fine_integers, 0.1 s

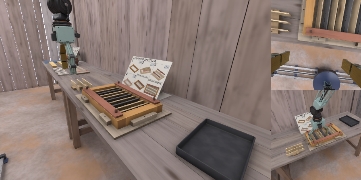R 705 293 206, 0 0 -100, 0 -100 0, 176. Camera 526 -575 388, 58 74 -34, 79 -61 3
70527,29268,20605,31416,0,0,17598

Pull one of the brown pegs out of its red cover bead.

70527,29268,20605,31416,0,0,13592
